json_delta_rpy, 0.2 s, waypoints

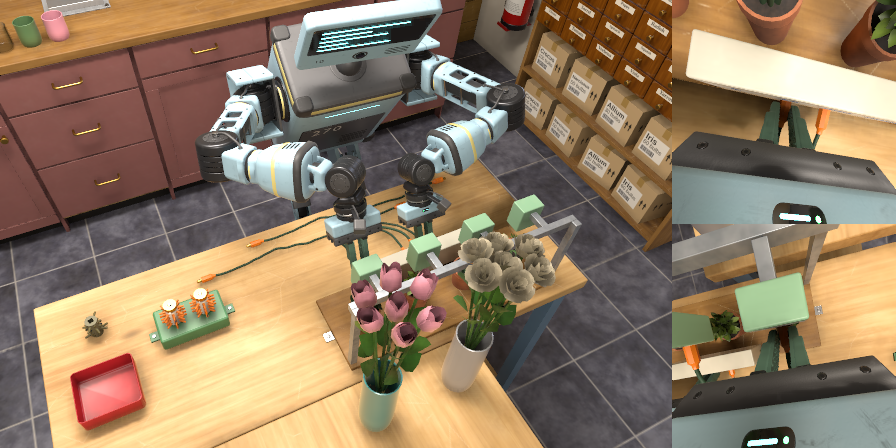R 652 -185 190, 43 2 -90, 6 -100 1, 15. L 561 48 48, 44 3 -90, 6 -100 0, 14. Base. Camera 1290 -516 1172, -59 25 -76, 37 93 2

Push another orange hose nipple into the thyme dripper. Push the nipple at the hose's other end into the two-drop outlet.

{"right": {"position": {"x": 15.9, "y": -0.3, "z": 0.7}, "rotation": {"roll": 0.4, "pitch": -3.4, "yaw": 0.1}, "grip": 0.00}, "left": {"position": {"x": 0.2, "y": -1.0, "z": 0.1}, "rotation": {"roll": -0.1, "pitch": 0.8, "yaw": 0.0}, "grip": 0.00}}
